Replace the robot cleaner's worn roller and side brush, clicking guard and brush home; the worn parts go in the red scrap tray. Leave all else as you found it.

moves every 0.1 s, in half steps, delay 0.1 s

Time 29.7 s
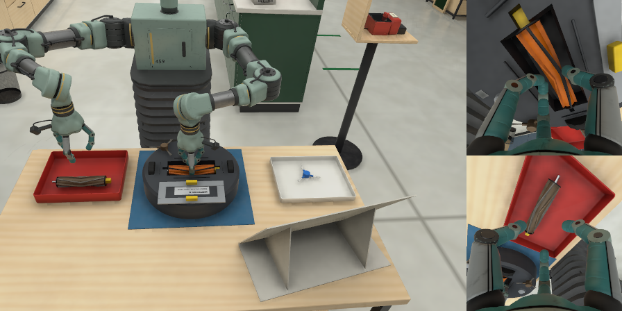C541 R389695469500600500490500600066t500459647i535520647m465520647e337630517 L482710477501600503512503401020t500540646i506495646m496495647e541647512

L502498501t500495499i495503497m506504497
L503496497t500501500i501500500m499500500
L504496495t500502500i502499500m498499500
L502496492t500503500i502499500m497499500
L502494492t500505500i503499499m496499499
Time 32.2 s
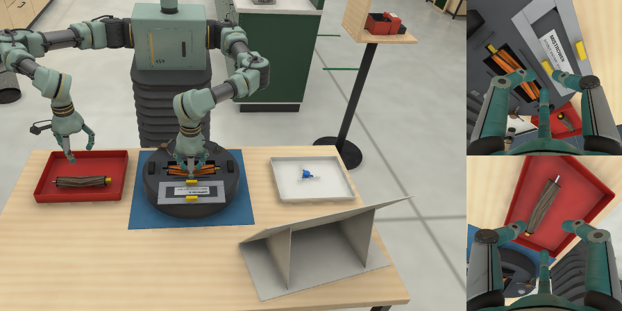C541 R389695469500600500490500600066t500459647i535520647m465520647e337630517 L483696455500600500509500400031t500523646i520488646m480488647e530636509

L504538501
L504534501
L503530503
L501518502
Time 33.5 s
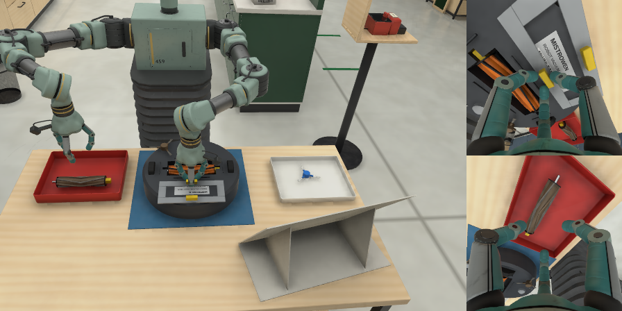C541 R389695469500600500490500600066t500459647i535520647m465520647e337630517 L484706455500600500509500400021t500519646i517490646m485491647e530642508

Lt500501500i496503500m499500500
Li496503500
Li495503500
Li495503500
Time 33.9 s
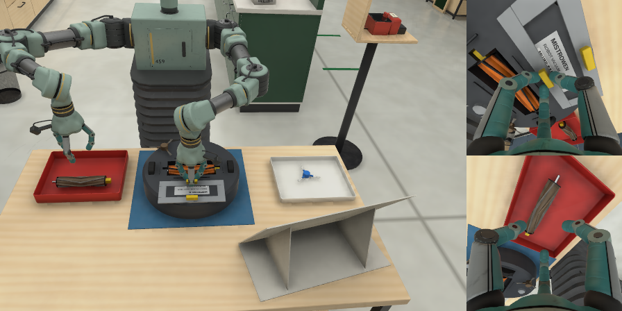C541 R389694469500600500490500600066t500459647i535520647m465520647e337630517 L484706455500600500509500400017t500519647i513492647m486492647e530642508

Li495504500
Li494504499
Li494504499
Lt500488495i485510490m515508492
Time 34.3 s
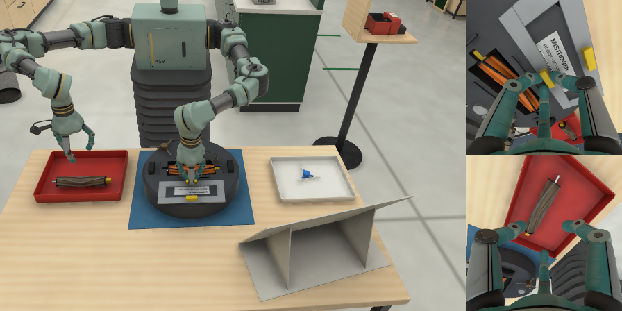C541 R389695469500600500490500600066t500459647i535520647m465520647e337630517 L484706455500600500509500400015t500520647i509494648m485492647e530642508

L501490502t500476487i473517476m528516480
L501478502t500469480i467521464m533519470
L500466515i470521467m529517474
L498462535
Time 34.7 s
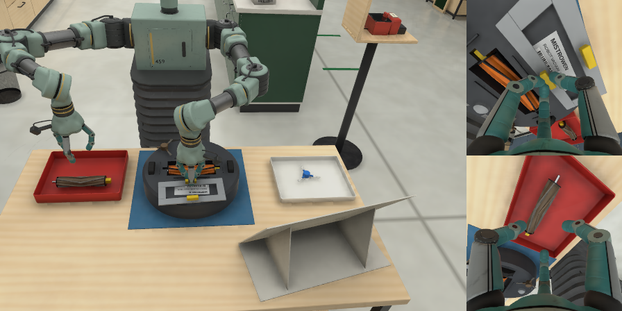C541 R389695469500600500490500600066t500459647i535520647m465520647e337630517 L484705455500600500509500400005t500517646i503495645m492495643e530642508

L495466563t500471482i470521467
L493480592
L493490611500498500500e551508518
L491496617e550516520
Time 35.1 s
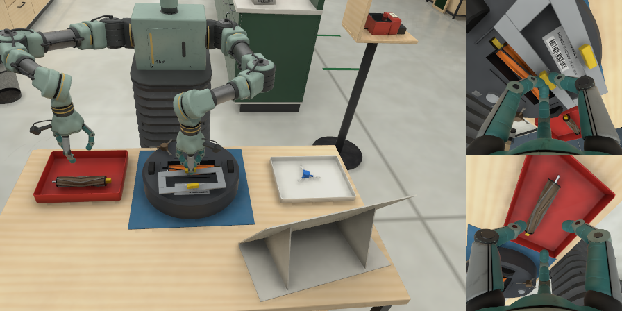C541 R389695469500600500490500600066t500459647i535520647m465520647e337630517 L483700464500600500509500400005t500517645i502495645m493495643e536638510

L494504603e539518516
L494512574e522520509
L497516545
hold
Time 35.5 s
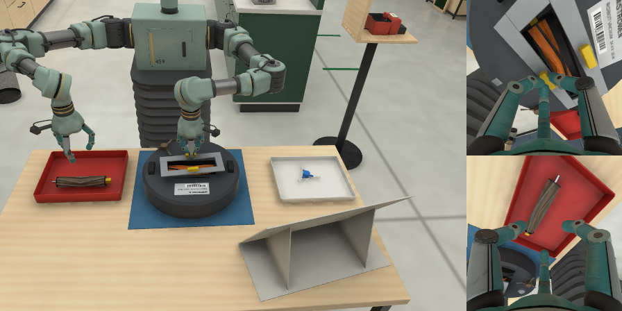C541 R389694469500600500490500600066t500459647i535520647m465520647e337630517 L481700482500600499510499400005t500516645i502495645m493495643e544641514

hold
hold
hold
L502502501504506501500
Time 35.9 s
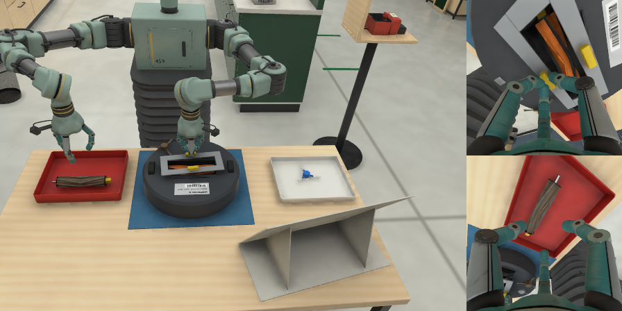C541 R389695469500600500490500600066t500459647i535520647m465520647e337630517 L481702484500600500510500400005t500516645i502495645m493495643e545642514

L502508501508512502500
L502514499512516502500
L502514499512514502500
L502510499508510500500
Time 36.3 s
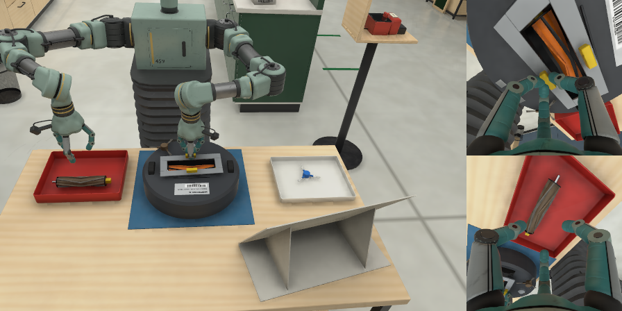C541 R389695469500600500490500600066t500459647i535520647m465520647e337630517 L481704484500600505503505400005t500516645i502495645m493495643e544643514

L502506501
L504504501
L504502501
L506500500
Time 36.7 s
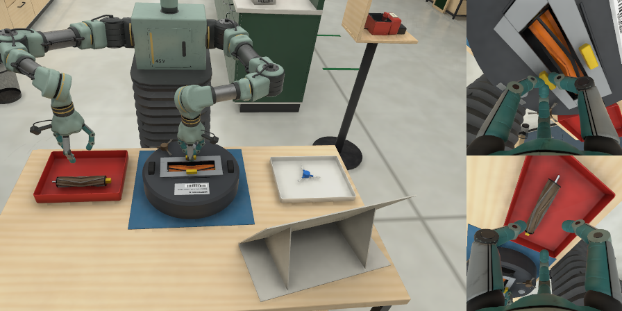C541 R389694469500600500490500600066t500459647i535520647m465520647e337630517 L481705483500600507500507400005t500516645i502494645m493495643e543644513

L507500498
L507500498
L506500500498500501500
L504502501494500500500
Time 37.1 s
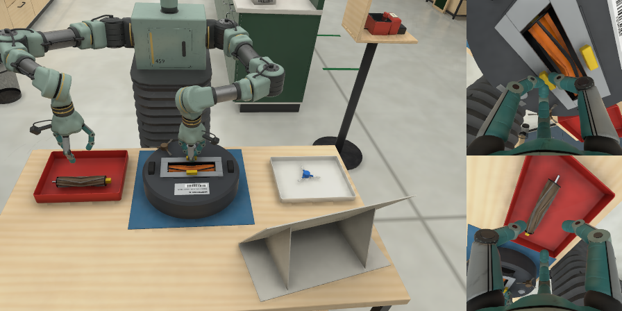C541 R389694469500600500490500600066t500459647i535520647m465520647e337630517 L482705483500600507500507400005t500516645i502494645m493495643e543644513

L503504503492500500500
L501504502492500500500
L501504504492500500500
hold
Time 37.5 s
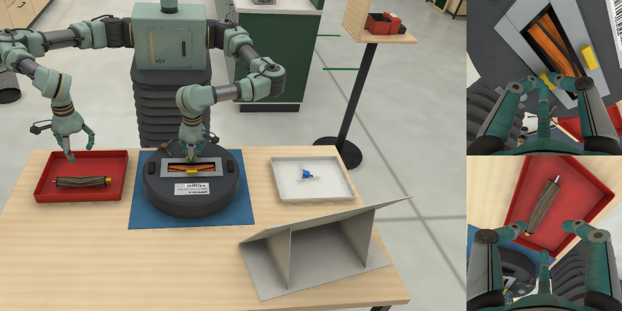C541 R389694469500600500490500600066t500459647i535520647m465520647e337630517 L482706483500600503500503400005t500516645i502494645m493495643e545644514

L501504504
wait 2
L501500502
L501496502
L501494502
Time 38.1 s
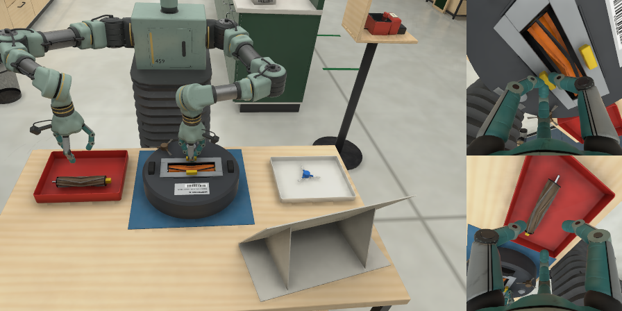C541 R389695469500600500490500600066t500459647i535520647m465520647e337630517 L482706483500600501499501400005t500516645i502494645m493495643e545645514

L501492502
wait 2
L501494502
L501496502t500478488i476518477m523514482
Lt500492497i491507494m509505495
R505496504t500505500i496498500m504498500 L501494502t500501500i501500500m499500500
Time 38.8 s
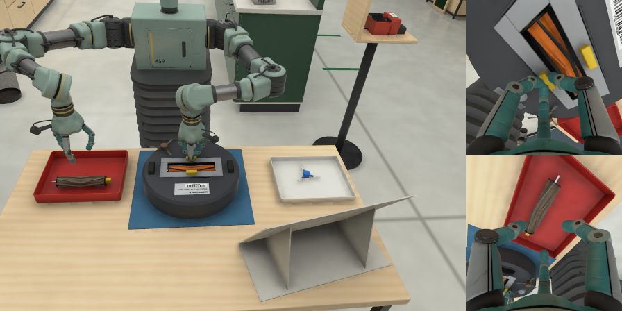C541 R389694469500600500490500600066t500459647i535520647m465520647e337630517 L482706483500600501499501400005t500516645i502494645m492495643e545644514

R518498510500504500500t500508500i493496500m506496500 Lt500502500i501499500m498499500
R537498516500508500500t500509498i489493497m511493497 L501492502t500503499i502499499m498499499
R565498528500512500500t500503500i497498500m503498500 L502478501t500503499i503499499m497499500
R587498537500518500500t500504499i496498499m504498499 L508462502t500503500i508498500m496498501
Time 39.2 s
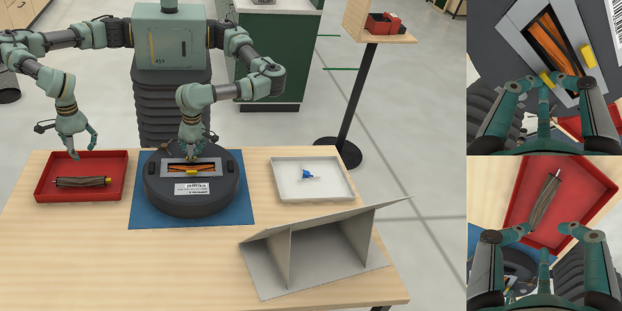C541 R393695471500600500493500600048t500467646i527516646m473516646e338630516 L482705483500600501500501400012t500520645i505492646m490493643e545644514

R604496544500522500500t500514496i483491494m517491494 L530454505498498499500t500512501i522492500m488493502
R609498548500524500500t500502500i498499500m502499500 L560456508500494500500t500510501i519493501m487493502
R613498549500524500500t500505499i493496498m507496498 L593468510500492500500t500505501m489495502
R614498552500524500500t500494502i508504503m492504503 L614482510500492500500m494497501
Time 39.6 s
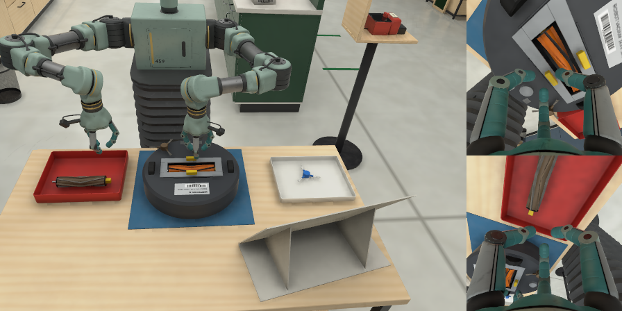C541 R410695478500600500506500600032t500474645i520512644m480512644e346631510 L488698484500600501502501400039t500530646i523486646m479487645e549640516

R614496550500524500500 L628494512500492500500
R614498550500524500500 L632496511500492500500t500501500
R613498549500524500500 L632496511500490500500t500501500
R611498549500522500500t500500501 L630498513500490500500
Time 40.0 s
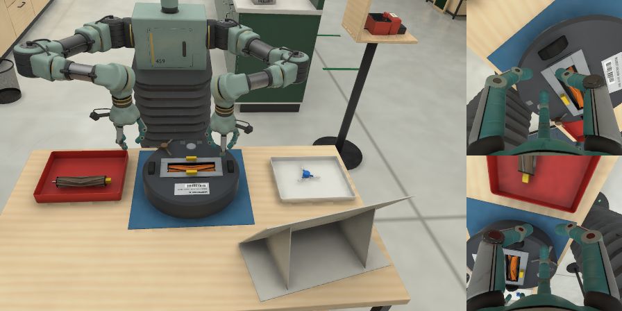C541 R431695486499600500521500598043t500470646i525514646m475514646e360632502 L510697485500600501507501400043t500530647i526484646m475485646e564638526

R607498547501522498500 L630498513501490498500
R601498546501522498500 L631498511501492498500
R583500538501518498500 L631496511501492498500
R560500529500514500500 L631496511500490500500
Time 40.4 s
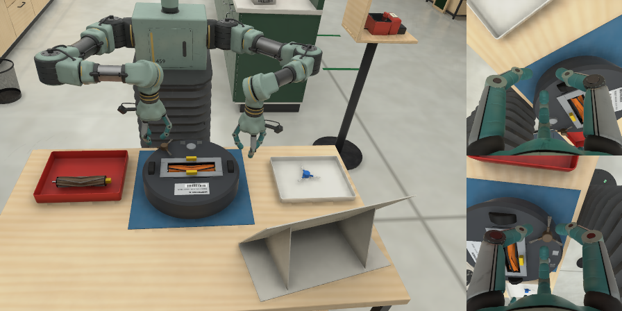C541 R450695494500600500534500594043t500470647i526515646m474515646e377634496 L534697486500600501512501401044t500530647i526484646m475485646e577637539

R533498516 L630496513498490499500
L628496512498490499500
L628496512499492498500
R498498501 L629496510499490498500
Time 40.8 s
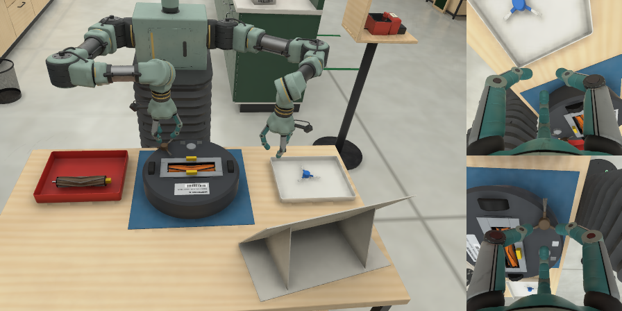C541 R456695497499600500538500592043t500470647i526515646m474515646e386635494 L557697488499600500518500402044t500530647i526484646m475485646e585637551

L629500510499490498500
L624510511501490498500
L603538511
L577564509500496500500
